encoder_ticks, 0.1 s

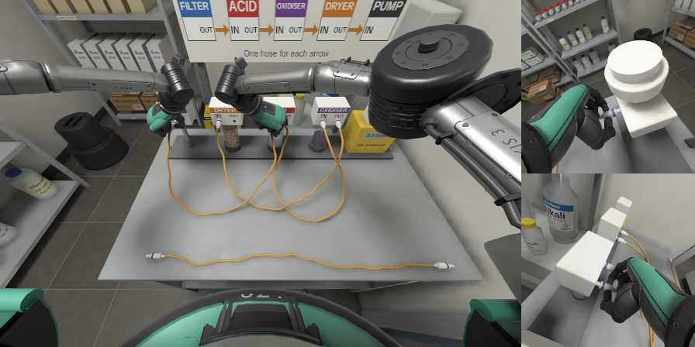R joints 100 -2 -114 61 -104 98 -22, 580 -34 148, 29 0 -96, 0 -100 0, 2, tips 17 35 106, 19 58 108, 6 46 63, -10 43 56, -22 42 51. L joints 107 38 -120 89 -112 87 -27, 579 283 149, 32 -3 -95, 6 -100 5, 2, tips 17 -35 106, 19 -58 108, 7 -45 62, -10 -44 55, -22 -42 51. Torso joints 289. Base. Head 0 49. Camera 110 0 535, 60 0 -80, 0 -100 0
3181,2028,755,2741,864,3163,1793,2,17,35,106,19,58,108,6,46,63,-10,43,56,-22,42,51,3270,2485,680,3057,769,3039,1740,2,17,-35,106,19,-58,108,7,-45,62,-10,-44,55,-22,-42,51,289,0,0,2048,2049,2603

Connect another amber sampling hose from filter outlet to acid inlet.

3160,2009,771,2679,840,3161,1754,0,21,56,93,23,36,92,6,46,63,-10,43,55,-21,42,51,3258,2457,686,3010,775,3031,1722,0,21,-58,92,24,-36,93,7,-45,62,-10,-44,56,-21,-42,51,288,0,0,2048,2048,2602
